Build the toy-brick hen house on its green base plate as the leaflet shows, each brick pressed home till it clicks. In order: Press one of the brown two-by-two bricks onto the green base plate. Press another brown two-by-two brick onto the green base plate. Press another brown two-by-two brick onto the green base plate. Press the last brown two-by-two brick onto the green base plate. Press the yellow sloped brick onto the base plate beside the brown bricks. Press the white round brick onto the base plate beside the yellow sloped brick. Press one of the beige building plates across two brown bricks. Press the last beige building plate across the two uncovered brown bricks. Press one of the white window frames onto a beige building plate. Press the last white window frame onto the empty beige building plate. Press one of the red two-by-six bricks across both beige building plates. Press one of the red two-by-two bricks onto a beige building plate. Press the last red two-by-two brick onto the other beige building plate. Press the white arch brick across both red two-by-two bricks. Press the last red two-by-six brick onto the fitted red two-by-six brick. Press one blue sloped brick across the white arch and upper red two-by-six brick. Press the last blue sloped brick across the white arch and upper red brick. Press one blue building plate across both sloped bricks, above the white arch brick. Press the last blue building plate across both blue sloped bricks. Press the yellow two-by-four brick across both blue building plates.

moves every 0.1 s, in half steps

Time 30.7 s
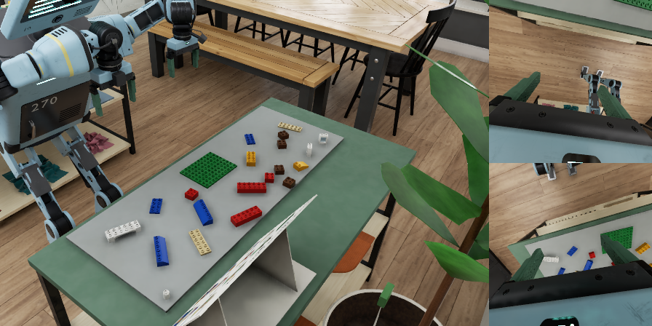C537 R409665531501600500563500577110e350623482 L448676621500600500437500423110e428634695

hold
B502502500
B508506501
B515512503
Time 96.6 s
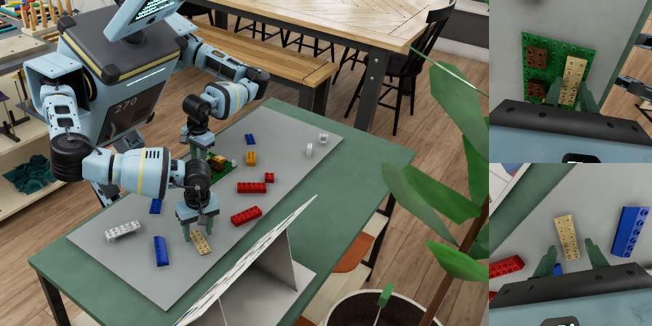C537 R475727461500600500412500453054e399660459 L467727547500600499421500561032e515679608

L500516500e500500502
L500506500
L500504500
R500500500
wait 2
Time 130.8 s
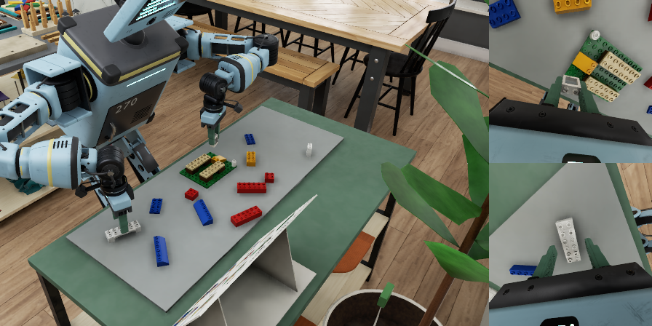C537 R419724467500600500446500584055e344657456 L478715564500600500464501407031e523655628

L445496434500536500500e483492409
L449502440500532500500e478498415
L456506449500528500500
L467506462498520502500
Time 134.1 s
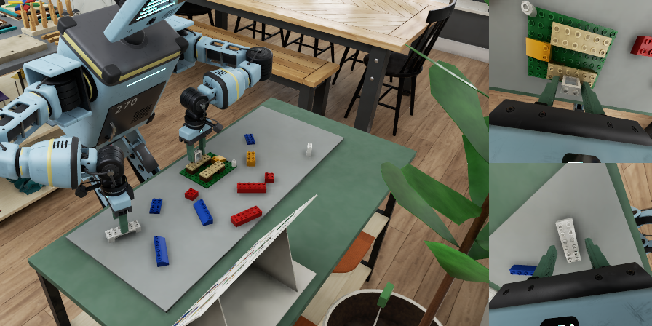C537 R419724467500600500446500584055e344657456 L465721548500600500440500420044e517659605

L500492500
L500482500
L500464500
L500448500e500464502
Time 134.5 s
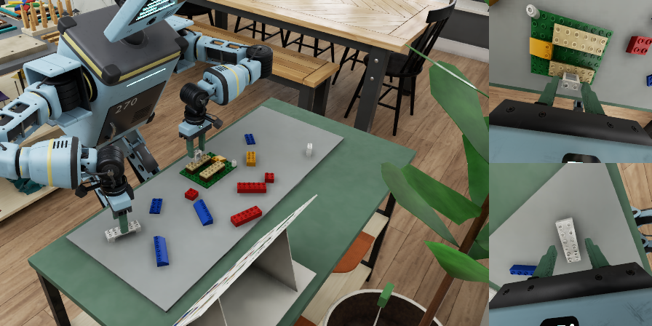C537 R419724467500600500446500584055e344657456 L465716548500600500440500420044e517657605

L512450503502498500511
L533466508502496500500
L559482514500492500500
L586492522500488500500
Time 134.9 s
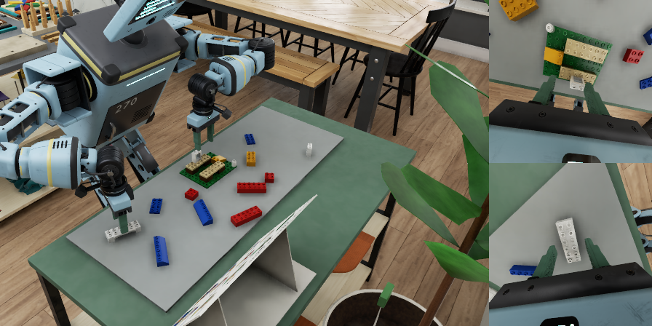C537 R419724467500600500446500584055e344657456 L474709551500600500443500418055e519652611

L602498526500486500500
L606502528500484500500
L608502526500484500500
L608502526500484500500e509496566
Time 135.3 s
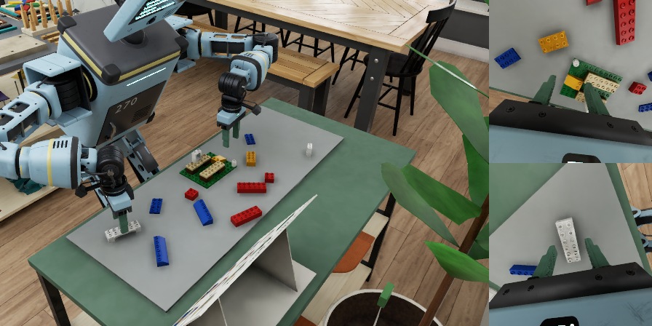C537 R419724467500600500446500584055e344657456 L498709556500600500453500412055e523653627

L608502528500484498500
L608502528500484498500
L610504528502484500500
L610504528502484500500
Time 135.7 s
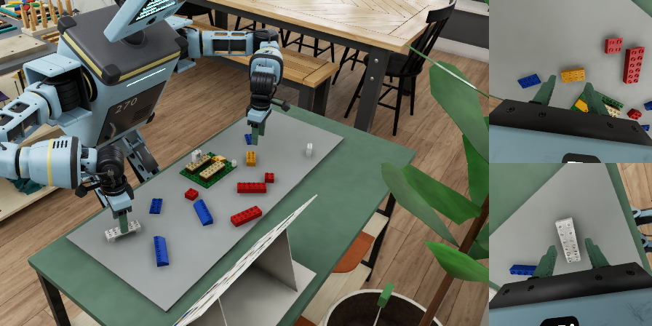C537 R419724467500600500446500584055e344657456 L521710563499600500464500407055e524653638

L608506526500484498500
L606508526500484498500e499500518
L608508528500482500500
L608510526500484500500
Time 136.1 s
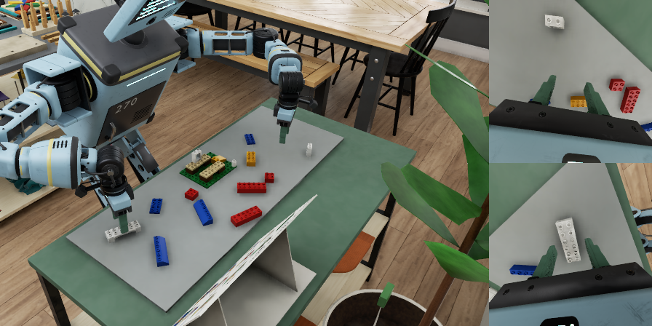C537 R419724467500600500446500584055e344657456 L545711569499600500476500403055e524654642

L604514524500484498500
L598518523500486498500
L582520520500488498500
L559522516500492498500
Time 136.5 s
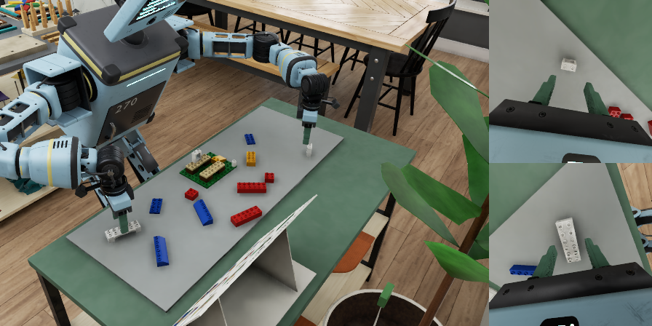C537 R419724467500600500446500584055e344657456 L564715574500600500486500401055e524657640

L537520507500494498500
L518516503
L506510502
L502506500
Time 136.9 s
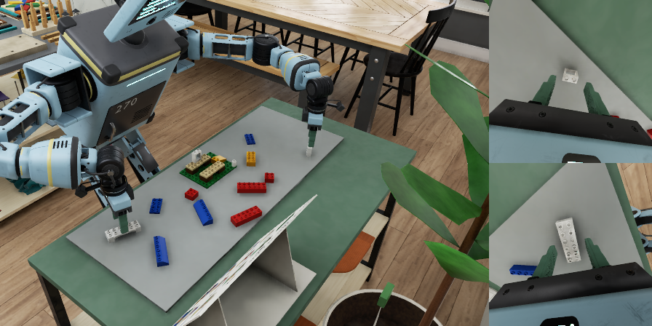C537 R419724467500600500446500584055e344657456 L568718575500600500488500401055e524659638

hold
hold
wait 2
L498510500
L498522500e500504500
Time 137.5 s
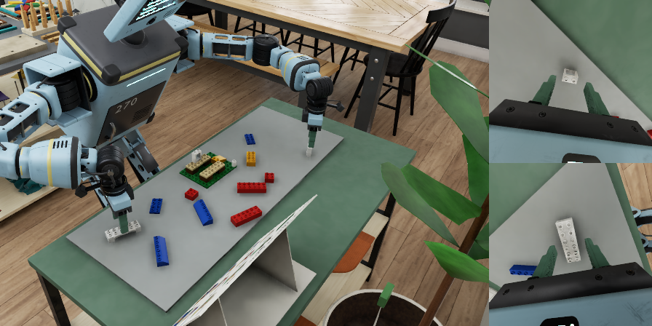C537 R419724467500600500446500584055e344657456 L568719574500600500488500401055e524659638

L498532500e500508498
L500536500500500500486e500512496
L500536500
L498528500
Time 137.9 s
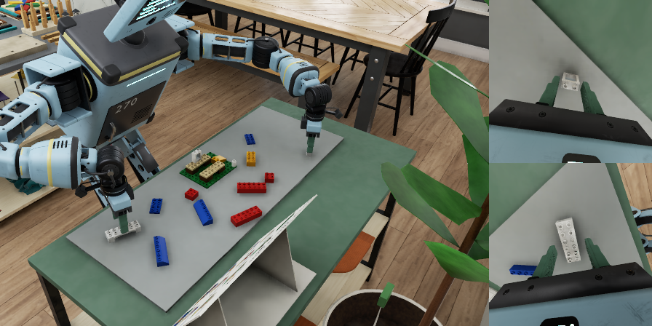C537 R419724467500600500446500584055e344657456 L567726574500600500488500401041e524661637

L498518500
L500508500
L500504500
hold
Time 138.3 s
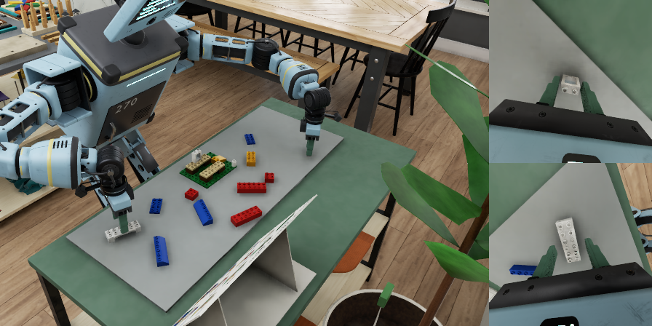C537 R419724467500600500446500584055e344657456 L567729574500600500488500401041e523663637

L500500500500500500460
hold
hold
hold
L500498500
